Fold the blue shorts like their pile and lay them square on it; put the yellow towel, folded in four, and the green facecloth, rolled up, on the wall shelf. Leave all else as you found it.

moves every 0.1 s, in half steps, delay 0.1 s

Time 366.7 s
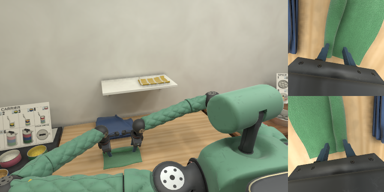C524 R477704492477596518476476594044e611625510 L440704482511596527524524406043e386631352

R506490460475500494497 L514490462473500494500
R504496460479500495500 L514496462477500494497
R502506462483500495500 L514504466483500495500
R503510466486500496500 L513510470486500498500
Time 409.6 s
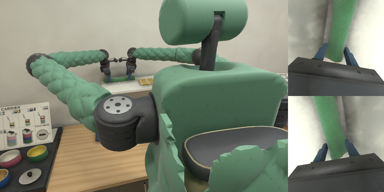C524 R466612599474592530477464590056e588556513 L431612589508592538523536410054e384547447

hold
hold
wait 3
R505496495
hold
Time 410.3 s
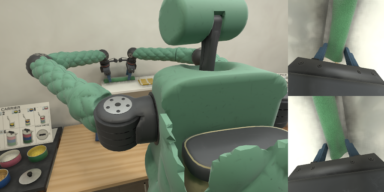C524 R466612599474592530477464590056e588556513 L431612589508592538523536410054e384547447

hold
hold
R502494498502500500500 L503494496504500501500
R502494498506500503500 L502494498506500501500
R502492498510500504500 L502492498510500504500
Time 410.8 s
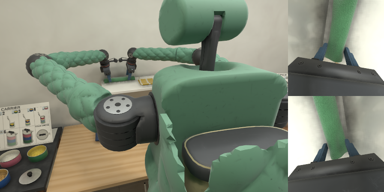C524 R466612599474591531477463590056e589556513 L431612589508591540523537410054e383547447

R504490499514500504500 L502490500514500504503e507508509
R502488498517500505500 L502490500517500505500e503504505
R502490498518500503500 L502490502517500505500
R502492500518500503500e488506500 L502492502517500505500
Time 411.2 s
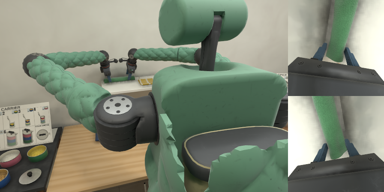C524 R466611599472588539478455586056e592555513 L430611590506588547522545414057e381546445

R502494502517500505500e490506500 L499494504517500505500
R501496506517500505500 L501496506517500505500
R501496508517500505500 L500496510518500503500
R500496510517500505500 L500496512518500503500
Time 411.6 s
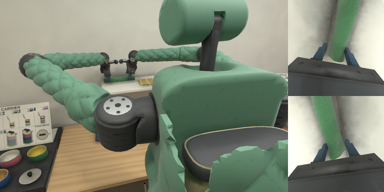C524 R465610601469581551479442579056e596552513 L430610592502581559520558421057e379547442

R500496512517500505500 L498496512517500505497
R498496512515500504500 L500496512515500504497
R498496512514500504500 L500496510514500504497
R501496508 L501496508
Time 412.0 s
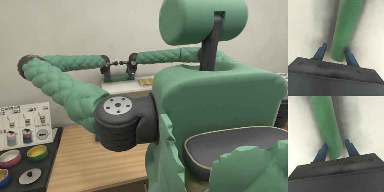C524 R465610603467574559481434573056e597552513 L429610594501574567519566427055e378548441

R501498504506500501500 L501496506506500501500
R502496502
L502498498
hold
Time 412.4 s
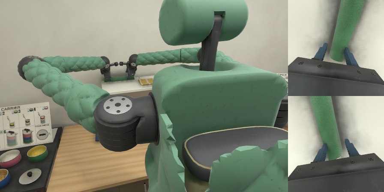C524 R464610605466571562482430569056e596553513 L429610596500571571518570430054e378549441

hold
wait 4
R503496494 L505496495
R506496491 L505496493
R506494487502500500500 L506494489502500500500
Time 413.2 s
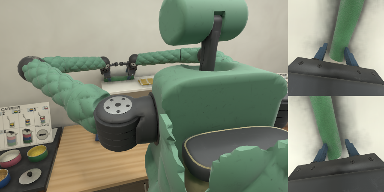C524 R464610605466571562482430569056e597553513 L429610596500571571518570430054e378549441

R508492485502500500497 L506494485
R509494481504500501500 L505494483504500503500e507504509
R511494481e492508501 L503494482
R511496481504500503500e494508501 L503494482504500501500
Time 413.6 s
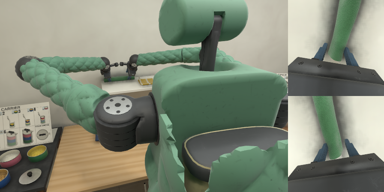C524 R465610602466569563482429568053e599552513 L429610593499569572517571432054e377549440

R511496483504500503500 L501496482504500501500
R513502484504500501500 L499500484504500501500
R514502488504500501500 L500502486504500503500
R513502496506500501500 L497502491506500501500
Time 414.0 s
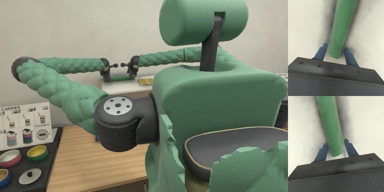C524 R467610599465567565483427566053e602551513 L429610590499567574517573434054e375549437

R512502502508500503500 L496500499508500501500
R507500509508500503500 L495500505510500502500
R504498515508500501497 L496498510508500503497
R499496516508500501500 L498498512506500503500
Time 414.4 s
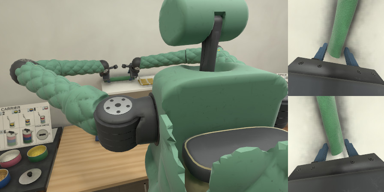C524 R469611601464563569484423562053e604553513 L427611591498563578516577438054e373551435

R498496514506500501500 L498496514506500501495
R498498514506500501500 L498498514506500501500
R498498514506500501500 L498496514506500503500
R500498514 L500496514506500503500
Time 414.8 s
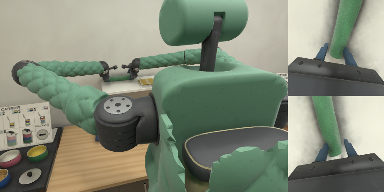C524 R467611605464560572484420559050e602554513 L426611595497560580515579441049e374553437

R502496514504500503500 L502496512
R500496510504500503497 L502496511502500500500
R501498506 L501496506502500500500
hold
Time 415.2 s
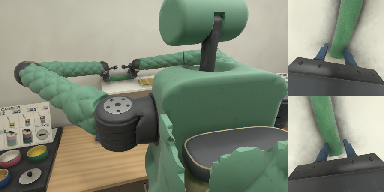C524 R467611607463558573485419557047e602555514 L426611597497558581515581443049e375554438

hold
hold
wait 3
R503496494 L505496497
R504494490500500500503e478506501 L505496493e512500516
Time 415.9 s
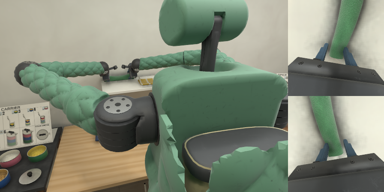C524 R467611608463558573485419557047e601556514 L426611597497558581514581443049e375554438

R506494487 L506494487
R506492485498500500500 L507492483498500500500
R507494483 L507494483
R507492483498500500500 L507492483496500499500
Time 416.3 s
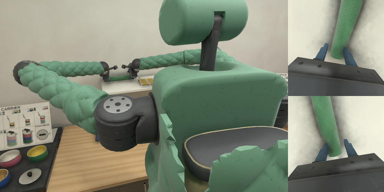C524 R467611606463558572485419557050e602554513 L426611596497558581515581443049e374553437

R507494483496500499500 L505494483
R507494481 L505492483496500499503
R505492481496500499500 L507492481496500499500
R507492481496500499500 L507490481496500499500
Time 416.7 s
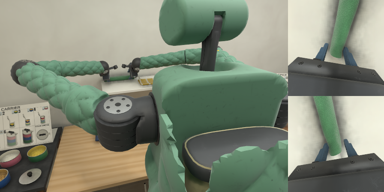C524 R468610602463560571485421559050e605553513 L427610592497561580515579440049e373551435

R507490483496500499500 L507492481496500499500
R507492483496500497500 L507494483496500499500
R504494486 L506494487
R504496490498500500500 L506496491498500500500
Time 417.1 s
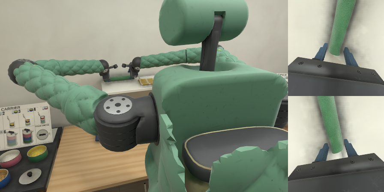C524 R469609599464563569484423562050e606551513 L428609589498563578516577438052e372551434

hold
R505496497
hold
hold
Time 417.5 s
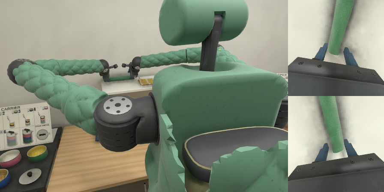C524 R469609599464563569484423562050e606551513 L428609588498563578516577438052e372550434

hold
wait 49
R506486487498500500506 L506486487498500500504
R508474475498500500515e492492499 L508472475498500500513
R513456457498500500500e503480496 L511456457498500500500e497482491
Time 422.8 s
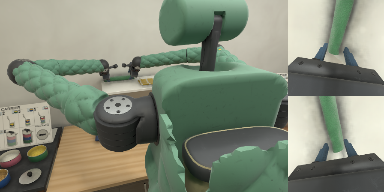C524 R469608598464564569484424562050e606551513 L428608588498564577516576438052e372550433

R517448442496500499524e511476496 L513446443496500499509
R521442430494500499500e517474495 L517442430494500499500
R522448425492500499508e517478495 L520446422492500499508
R524456423490500498500e515478494 L516456422490500496500
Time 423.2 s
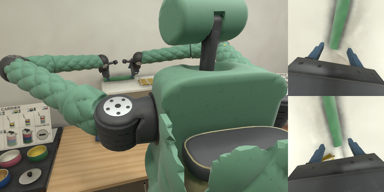C524 R472599588465565567484425564075e612543511 L431599577498565576516575436074e368544426

R527462421490500496508e519478493 L515460419490500496508
R531464422490500496500e524478492 L511464417490500498500
R531468420488500498508e524480492 L510466414488500498509
R534470416488500498500 L510470410488500498500
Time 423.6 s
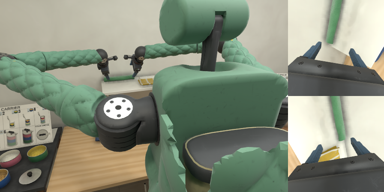C524 R478591572466570563482429569091e620536509 L433591561499570572518571431090e364541416

R534474414486500496504 L510474409488500498503
R536480413486500496500 L509482406486500496500
R536484415488500498503e526488492 L508484408486500496503e484502459
R540490415488500498500e528488490 L507486408488500498500e484502459
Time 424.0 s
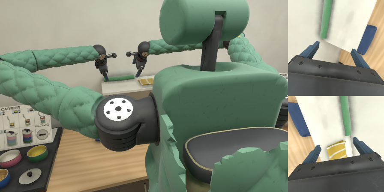C524 R485585552468576556481437575106e630530506 L435585540501576565520563425105e358541402

R542490415486500496500e528490490 L507488408488500498503e485504457
R541490419488500496500e526496492 L506490412488500496500e486510459
R540494423488500496504e526498492 L503492415488500496500e486512461
R532496440490500498500e519500495 L502494434490500498500e490510472
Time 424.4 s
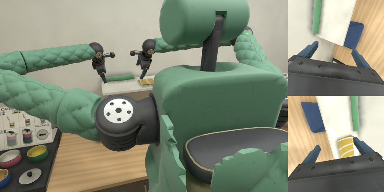C524 R492584538469581551480442579106e636527503 L436584524503580559521558421108e355541393

R523496459492500499500 L503496456492500499500e496504487
R513498480 L504498476
hold
hold
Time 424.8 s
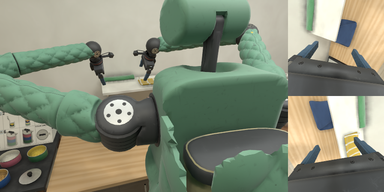C524 R497583529470583546479447582110e640526502 L436583513504583555521553418108e353543387

hold
hold
hold
hold
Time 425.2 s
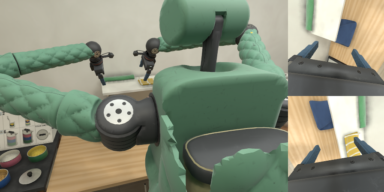C524 R497584529470584546479447582110e640526501 L436584514504584555521553418108e353543386

hold
hold
hold
hold
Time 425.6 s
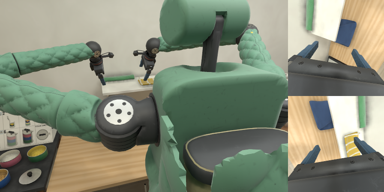C524 R497583529470584546479447582110e640526501 L436584513504584555521553418108e353543386

hold
hold
hold
hold
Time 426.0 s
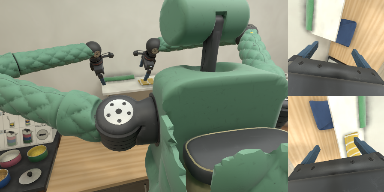C524 R497584529470584546479447582110e640526501 L436584513504584555521553418108e353543386

hold
hold
